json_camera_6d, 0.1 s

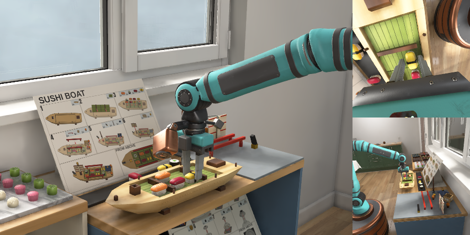R 46 156 1498, -2 97 25, 71 19 -68, 35. Camera 596, 2 -97 -25
{"arm": {"position": [0.046, 0.156, 1.498], "rotation": [0.702, -0.169, 0.692, 0.712, 0.191, -0.675], "gripper": 0.035}}

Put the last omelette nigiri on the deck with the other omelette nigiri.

{"arm": {"position": [0.039, 0.128, 1.505], "rotation": [0.708, -0.167, 0.686, 0.706, 0.193, -0.682], "gripper": 0.035}}
